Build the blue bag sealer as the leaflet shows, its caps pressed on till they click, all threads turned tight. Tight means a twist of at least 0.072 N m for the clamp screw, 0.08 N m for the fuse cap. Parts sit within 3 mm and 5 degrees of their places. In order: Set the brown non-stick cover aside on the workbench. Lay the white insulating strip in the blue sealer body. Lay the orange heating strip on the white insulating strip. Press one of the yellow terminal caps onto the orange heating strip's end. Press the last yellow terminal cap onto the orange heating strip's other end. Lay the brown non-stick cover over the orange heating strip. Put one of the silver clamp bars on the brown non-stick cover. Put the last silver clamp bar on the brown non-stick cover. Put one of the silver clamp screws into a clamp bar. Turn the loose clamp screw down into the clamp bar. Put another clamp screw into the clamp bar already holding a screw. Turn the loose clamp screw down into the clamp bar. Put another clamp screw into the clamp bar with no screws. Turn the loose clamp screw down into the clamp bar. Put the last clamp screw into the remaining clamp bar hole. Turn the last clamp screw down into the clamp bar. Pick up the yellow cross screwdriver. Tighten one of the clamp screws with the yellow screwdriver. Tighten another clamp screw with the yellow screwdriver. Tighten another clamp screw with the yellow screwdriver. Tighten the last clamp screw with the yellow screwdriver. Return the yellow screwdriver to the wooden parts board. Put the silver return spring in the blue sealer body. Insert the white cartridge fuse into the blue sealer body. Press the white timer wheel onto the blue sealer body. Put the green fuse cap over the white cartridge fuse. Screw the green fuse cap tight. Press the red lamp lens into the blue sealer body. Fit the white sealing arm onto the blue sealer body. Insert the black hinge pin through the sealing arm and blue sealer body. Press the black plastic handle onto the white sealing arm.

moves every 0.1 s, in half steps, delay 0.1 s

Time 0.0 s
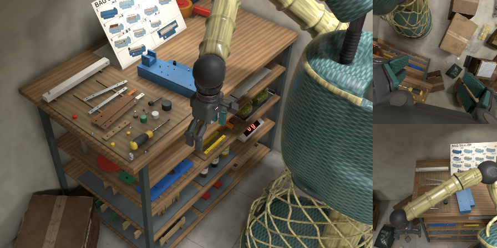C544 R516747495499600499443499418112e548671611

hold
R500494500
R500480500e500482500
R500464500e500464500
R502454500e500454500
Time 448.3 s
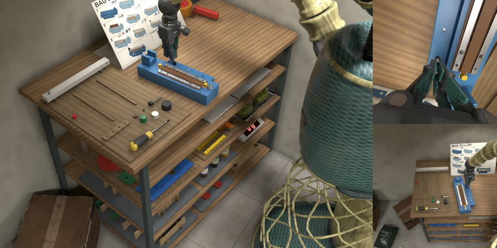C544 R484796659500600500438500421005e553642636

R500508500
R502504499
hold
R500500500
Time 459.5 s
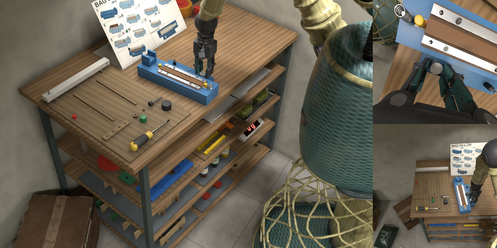C544 R519801639500600500412500547033e554633605

hold
R500484500
R498466500500498500513
R490450489500488500500
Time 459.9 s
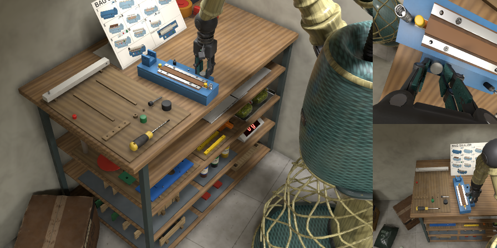C544 R519799639500600500412500547033e556631603

R477446476500474500500
R457464458500456500500
R440486444500438500500
R427498432500424500500
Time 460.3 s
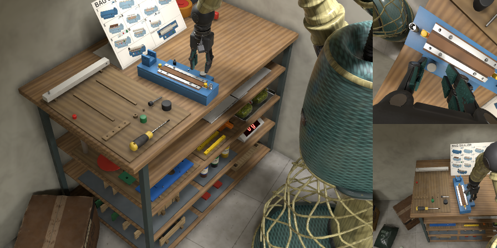C544 R514790634500600500404500530046e561628597

R422500425500416500500
R421500422500414500500
R419500422498412500500e475516516
R416500423498412500500e474518522
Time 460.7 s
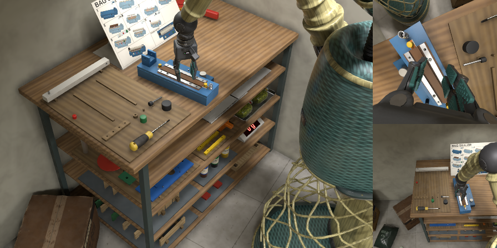C544 R498790618501600501405501470046e557630594

R416500423498414501500
R419502422498414501500
R419500422500412502500
R419500422500412500500
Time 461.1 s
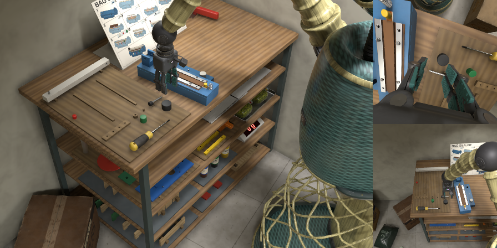C544 R480790601501600501442501418046e551635598

R418500424498414500500
R424502427498420501500
R432504435498428501500
R447514449498442501500
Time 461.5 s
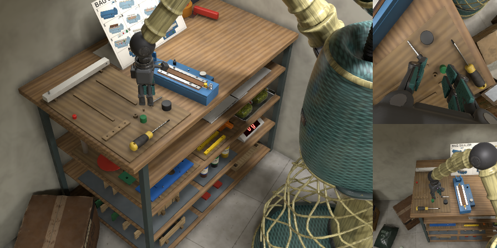C544 R463790584501600501503501400046e542642601

R464528464498460501500
R482540481500480502500
R495544495
R499528498
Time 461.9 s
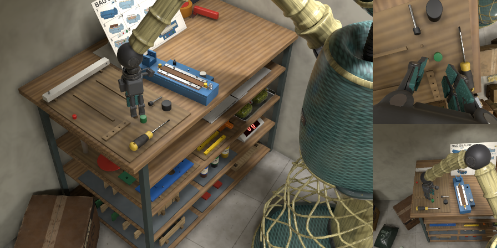C544 R455796576501600501534501406046e534650602

R500508500500500500500
hold
R502498500
R502502500500500500488
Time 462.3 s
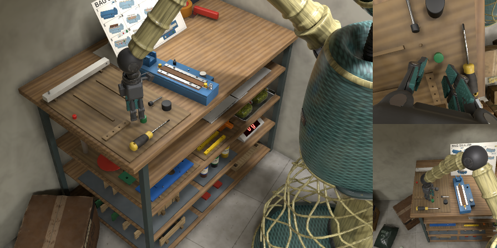C544 R455799576501600501534501406046e532652601

R508504502
R514510503
R523516506500500502500
R531524508
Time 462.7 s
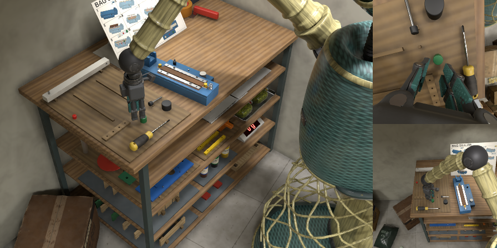C544 R456800576501600501534501406034e532652602

R525526506
R516524504
R506516501
hold
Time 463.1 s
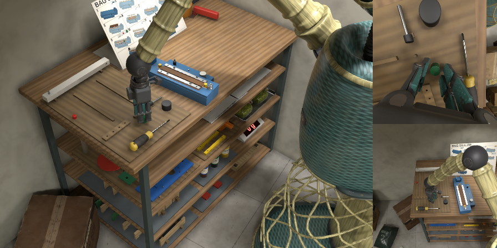C544 R461806578500600501534501406034e532652602

hold
R500498498500500500485
hold
hold
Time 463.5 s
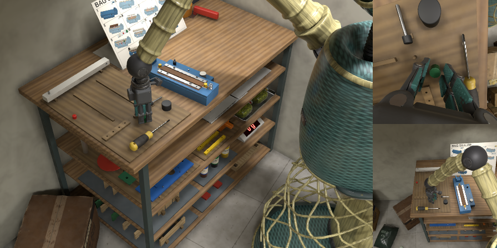C544 R461806578500600501534501406033e531653601

hold
hold
R500500500500500500496
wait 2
R500490500
R502476500
R504454507500496500500
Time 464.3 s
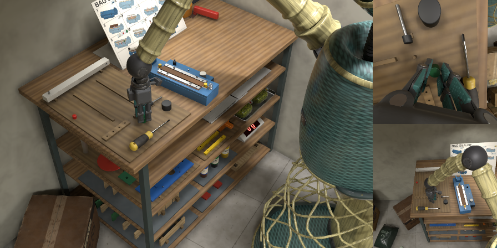C544 R461806578500600501534501406023e532652602

R509434521500488500500
R517420548500474500500e554460573
R527414573498460500500e565460603
R536424596499448498500e571468619
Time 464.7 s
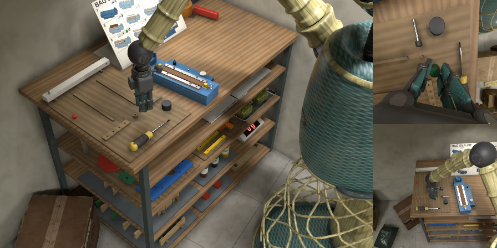C544 R463793583499600501543501410023e540645610

R540440609500442498500e571482627
R541462614502438499500e568498631
R543482616502436499500e563512625
R543494616500436498500
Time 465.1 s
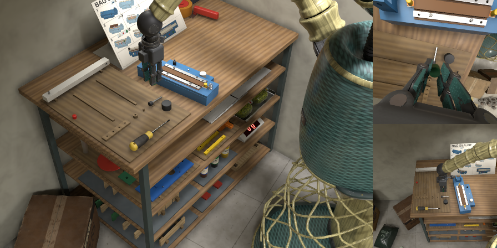C544 R471779605500600500576501435022e555641637

R543500616500438500500
R543500616502438500500
R543500614502436500500
R540500609502438499500
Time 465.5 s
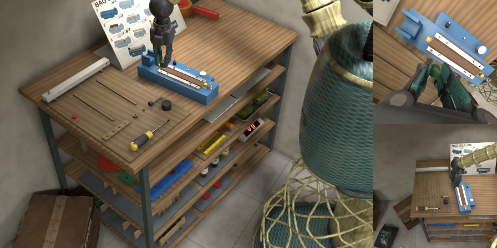C544 R480778634499600501598501482022e574649669

R538504602502444499500e569548592
R531520582502456499500
R522538559502468499500
R511548532502482500500
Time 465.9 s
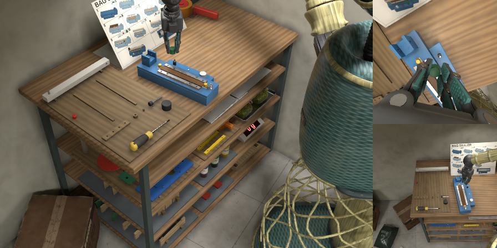C544 R488781654500600501598500520022e584658685

R503548511500492500500
R501532502
R500514500
R500504498
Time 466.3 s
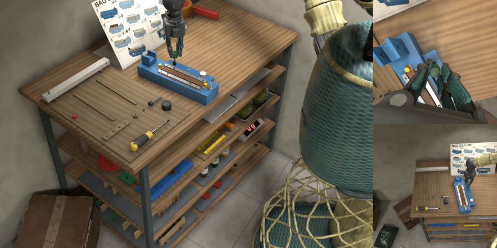C544 R488789657500600501597500526022e582661687

hold
hold
hold
R499502498
R499506496
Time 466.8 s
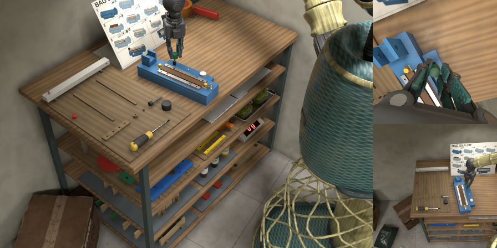C544 R488790657500600501597500525022e582661687

R499510498502500500500
R499512498
R500512498
R500512498
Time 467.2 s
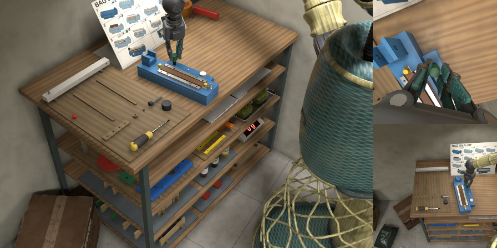C544 R488792657500600502597500525022e580661686

R500512500e498510508
R500510500e500508508
R500506500
R500504500
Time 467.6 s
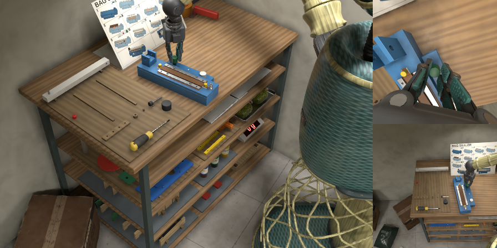C544 R488794657500600502597500525023e579663687

hold
hold
R500504500500512500504
R500504500500526500500
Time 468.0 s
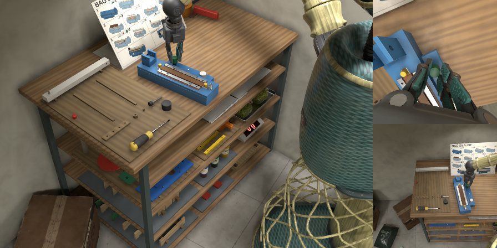C544 R488794657499600502597500525022e579663687

R500504498500550500500
R500504498500572500500e481466460
R500504498500592500500
R500504498500606500500e467452434
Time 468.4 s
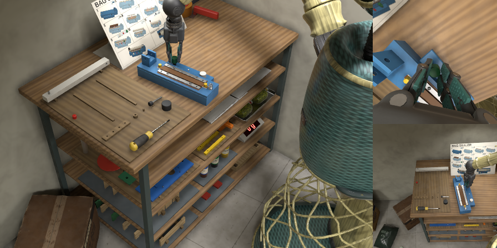C544 R488794657499600501600501491022e577659682

R500504498502612500500
R500504500502614499500
R500502500500614498500e459462417
R500502500500614498500
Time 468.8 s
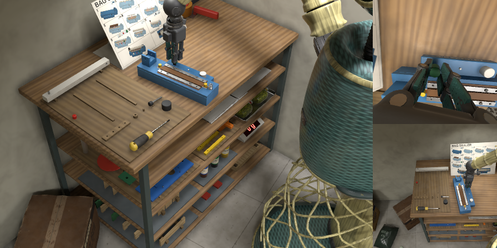C544 R488795656499600501563501422022e570648666

R500502500500614500500
R500502500500614498500
R500502500500612498500e459480419
R500502500500612498500
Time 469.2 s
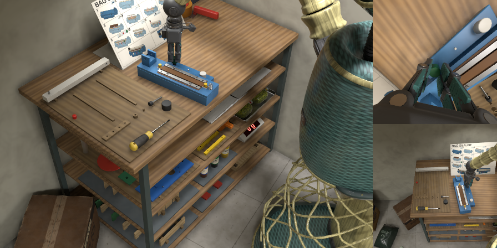C544 R488795656500600500484500401022e562642649

R500502500500612498500
R500502500500614498500
R500502500502614499500e461498418
R500502500502612499500
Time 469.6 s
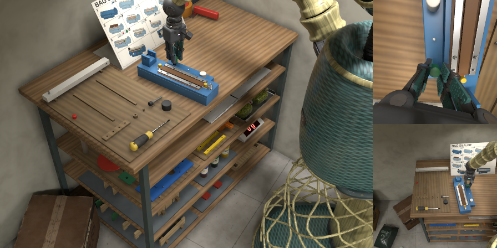C544 R488795656500600499416500446022e555639633

R500502500500612498500
R500502500500612498500
R500502500500612498500
R500500500500612498500
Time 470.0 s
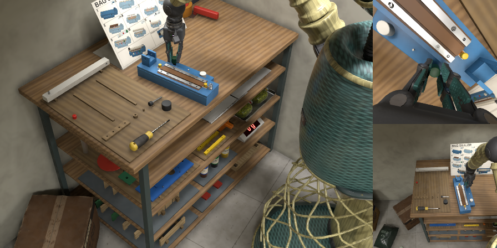C544 R488795655500600500403500526022e547640616

R500500500500612498500
R500500500500610498500
R500500500500600498500
R500500500500584498500
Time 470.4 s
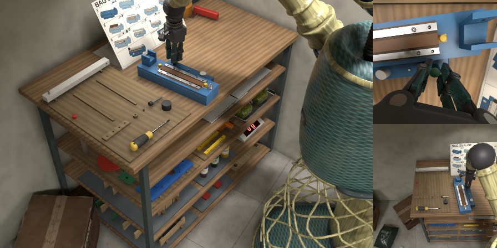C544 R489796655500600500463500593022e537646594

R500500500502560499500
R500500500502536500500
R500500500500516500500
hold
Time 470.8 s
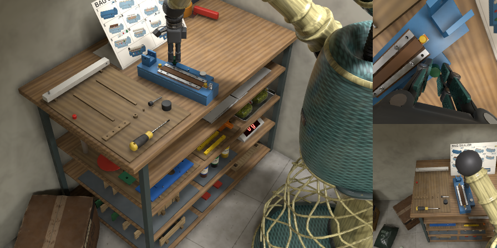C544 R489796655500600500499500600022e534649588

hold
R500500500500500500510
R500500500500500500509
hold
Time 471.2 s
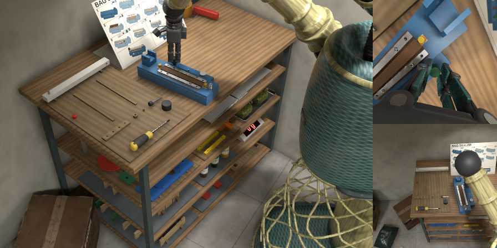C544 R489796655500600500502500600026e534650587

R500500498
R500500498502498500500
R500500500502488500500
R500498500500474500500
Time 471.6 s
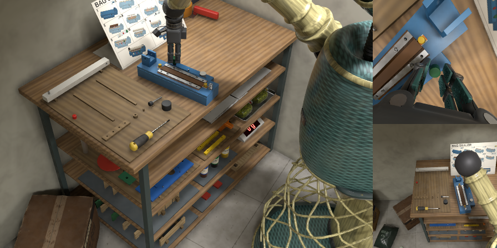C544 R488796655500600500501500600031e534650587

R502498500500452500500
R502500499500428500500
R500500498500408500500e533470572
R500500498500396500500
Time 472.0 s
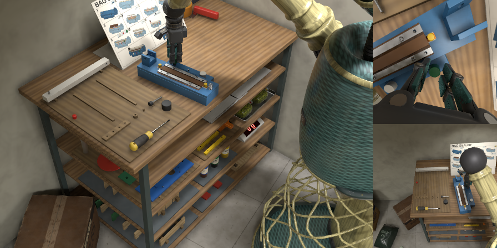C544 R489796655500600501467499594031e537646594

R500498500500390500500
R500498500500388500500
R500498500500388500500
R500500500500388500500
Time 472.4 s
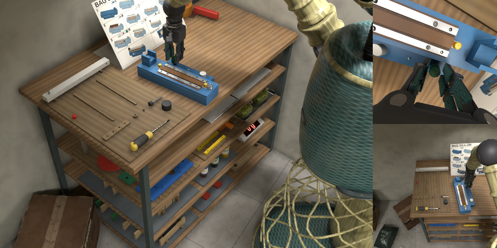C544 R488795655500600500409500542031e545641611

R500500500500388500500e537494582
R500500498500388500500
R500498498500390500500
R500498498502390500500
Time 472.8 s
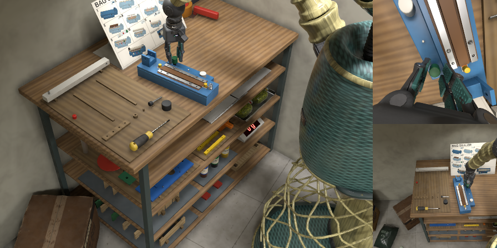C544 R488795656500600500408500460031e553639628

R500498500502388500500e538510580
R500500500500388500500
R500500500500390500500
R500500500500390500500
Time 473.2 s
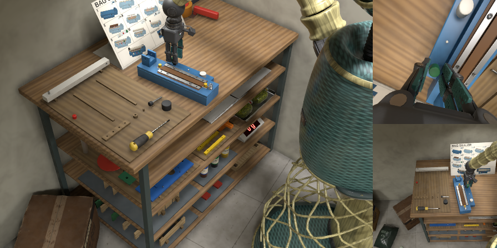C544 R488795656500600501468501405031e560641645

R500498498500388500500
R500498498500388500500
R502500500500388500500
R500500500500388500500e537544582
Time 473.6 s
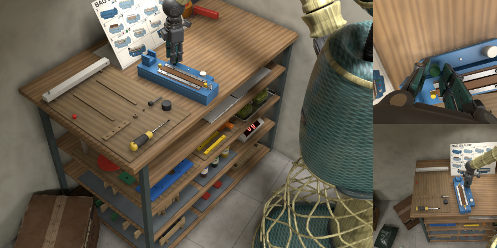C544 R488795656500600501558501418031e570649667

R500500498502388500500
R500500498502392500500e531550572
R500500498500402500500
R500500500500416500500
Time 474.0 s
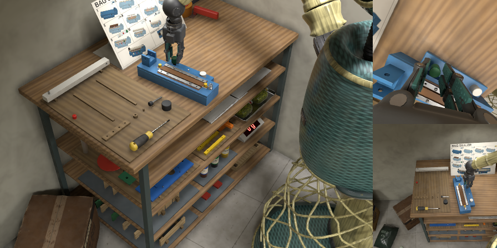C544 R488795656499600502597501477031e575656679

R500500500500440500500
R501498496500464500500
R501498496500484500500
hold
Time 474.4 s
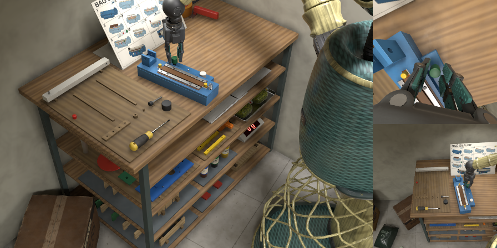C544 R488795657499600501597501523031e579663687

R500500500
hold
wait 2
R500500500500500500486
hold
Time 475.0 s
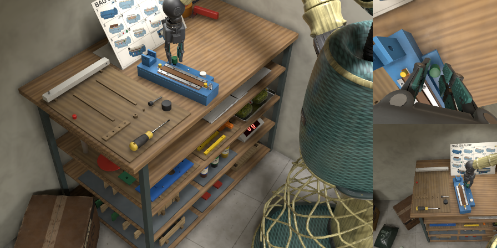C544 R488795657499600501597500525031e579663687

hold
hold
R499500498500502500500
R499500498500510500493
